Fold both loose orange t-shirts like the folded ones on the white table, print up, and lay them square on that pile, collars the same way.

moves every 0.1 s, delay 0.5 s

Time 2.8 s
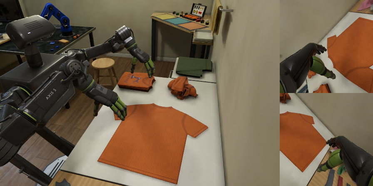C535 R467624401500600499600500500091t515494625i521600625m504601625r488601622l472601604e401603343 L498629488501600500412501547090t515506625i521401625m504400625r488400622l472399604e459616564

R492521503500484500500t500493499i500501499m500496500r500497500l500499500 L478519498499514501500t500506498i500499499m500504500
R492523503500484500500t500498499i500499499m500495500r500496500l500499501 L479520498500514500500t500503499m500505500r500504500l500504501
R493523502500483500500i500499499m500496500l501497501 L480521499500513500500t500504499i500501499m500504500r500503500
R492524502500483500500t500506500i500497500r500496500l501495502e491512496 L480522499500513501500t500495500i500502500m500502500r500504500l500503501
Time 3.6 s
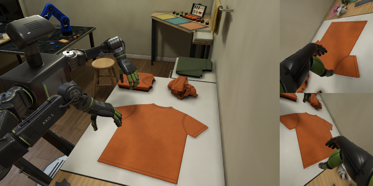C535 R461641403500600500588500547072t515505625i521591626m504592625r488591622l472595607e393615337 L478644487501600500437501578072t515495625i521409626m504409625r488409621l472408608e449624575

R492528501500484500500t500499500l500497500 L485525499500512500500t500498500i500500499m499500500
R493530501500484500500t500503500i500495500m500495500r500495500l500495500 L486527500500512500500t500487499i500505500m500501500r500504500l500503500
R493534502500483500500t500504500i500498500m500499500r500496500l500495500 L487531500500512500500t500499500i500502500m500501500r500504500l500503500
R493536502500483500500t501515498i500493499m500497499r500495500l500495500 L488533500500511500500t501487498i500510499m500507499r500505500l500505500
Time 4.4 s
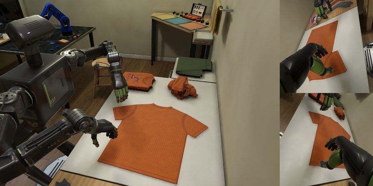C535 R455665405500600500555500583053t515513624i521581625m504581625r488581622l473583609e388626335 L465666486500600500472500596049t515482624i521418625m504416625r488419621l473417609e441629582

R498507500t499493501i500502501m500499501 L497507500500502500500t500498500i500501500
R499502500 Lt500503501m500502500
Rm500499500 Lt500505501
hold
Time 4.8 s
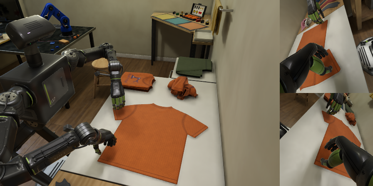C535 R453679406500600500537500593036t516524623i521574625m504577625r488577622l472579609e388632336 L461680486500600500486500599043t515481624i521424625m504423625r488423622l472422609e439633582

hold
hold
R499498500
L499498500
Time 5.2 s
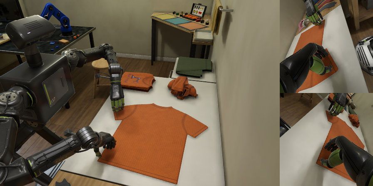C535 R453682406500600500533500595041t515520624i521575626m504576626r488576622l472578609e389634336 L460682486500600500488500599040t515480624i521425625m504424625r488424622l472422609e438634582

hold
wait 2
R501503500 L501504501
R502508499 L502508501
R502510499 L501509501
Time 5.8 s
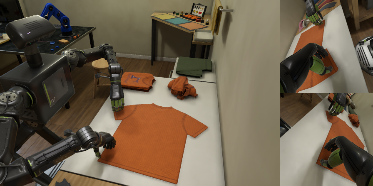C535 R453682406500600500533500594042t515518624i521575626m504575625r488576622l472578609e389634336 L460682486500600500488500599041t515481625i521425625m504424625r488424622l472422609e438634582

R500508500 L500508500
R499506501 L500507500
R499506500 L499506500
R499505500 L499504500
Ri500501500 L500502500
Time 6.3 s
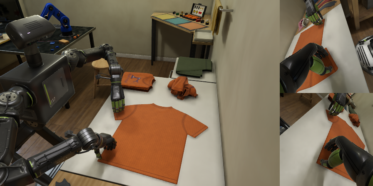C535 R454685406500600500533500594042t515518624i521575626m504575625r488576622l472578609e389635337 L461685486500600500488500599041t515481625i521425625m504424625r488424622l472422609e438635582

Rt500501500
R499505499 Lt500501500i500499500
hold
Rt500502500i500502500m500501501
